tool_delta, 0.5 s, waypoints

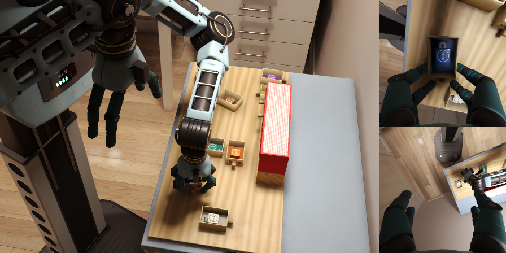R -112 561 541, 0 100 0, 53 0 85, 112, tips 19 -66 131, 19 66 131, -19 66 131, -19 -66 131. L 5 1009 698, -1 100 6, 100 1 8, 45, tips 19 30 131, 19 -32 131, -19 -22 130, -19 22 130. Base. Camera 1873, 0 74 67, 100 1 0

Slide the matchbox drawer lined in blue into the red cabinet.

R500500500 L529524474497501549486t500494499i500510498m500500500r500500500 B500500500
